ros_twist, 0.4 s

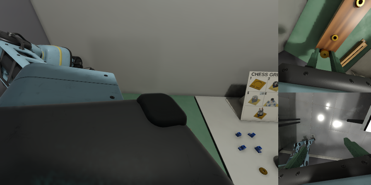R 350 -508 434, 0 0 -100, 0 -100 0, 110. L -46 762 122, 1 1 -100, 1 -100 -1, 33. Base. Head 70 40. Camera 78 80 624, 26 72 -64, 94 -34 0

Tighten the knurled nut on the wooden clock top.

right_twist: {linear: {x: 0.000, y: 0.000, z: 0.000}, angular: {x: 0.00, y: 0.00, z: 0.00}}
right_gripper: {position: 0.110}
left_twist: {linear: {x: 0.000, y: 0.000, z: 0.000}, angular: {x: 0.00, y: 0.00, z: -1.24}}
left_gripper: {position: 0.015}
cmd_vel: {linear: {x: 0.000, y: 0.000}, angular: {z: 0.000}}
head: {pan: 0.00, tilt: 0.00}
